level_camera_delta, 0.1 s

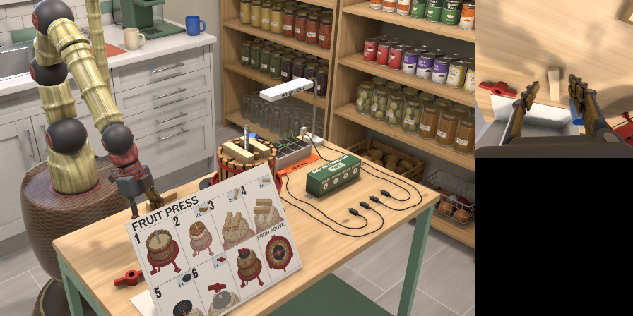R -244 892 1162, 29 94 -17, 48 1 88, 67. Base. Camera 948, 0 50 87, 100 1 0

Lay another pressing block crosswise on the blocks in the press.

R505525497500501500460 B500500500
